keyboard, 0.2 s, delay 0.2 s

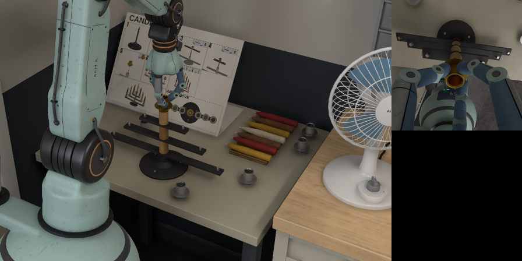R -63 820 1396, 0 100 1, 63 0 -78, 20, tips 0 -19 146, 15 1 144, -13 16 146. Base. Camera 1039, 1 55 83, 100 -2 0

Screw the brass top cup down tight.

> z24 thumb 0 -9 0 index 11 9 2 middle -9 -1 0
